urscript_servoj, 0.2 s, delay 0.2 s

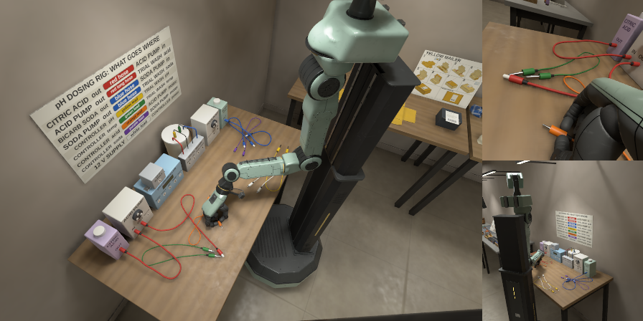R joints -6 -13 103 28 -63 -22, 424 157 858, -17 24 -96, 89 46 -4, 0, tips 22 42 129, 25 68 131, 8 52 89, -13 48 80. Torso joints 807. Base. Camera 394 678 1976, -7 -62 -78, -100 8 3
servoj([-0.1024, -0.2318, 1.7955, 0.4974, -1.1047, -0.3901])
rq_move(255)
set_thumb([0.022, 0.042, 0.129])
set_index([0.025, 0.068, 0.131])
set_middle([0.008, 0.052, 0.089])
set_ring([-0.013, 0.048, 0.080])
set_torso([0.807])
set_base([0.000, 0.000, 0.0000])

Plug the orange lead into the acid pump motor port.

servoj([-0.1100, -0.2310, 1.8535, 0.4657, -1.1577, -0.3232])
set_thumb([0.023, 0.050, 0.125])
set_index([0.026, 0.060, 0.126])
set_middle([0.008, 0.052, 0.084])
set_ring([-0.013, 0.049, 0.075])
set_base([0.000, 0.000, 0.0001])
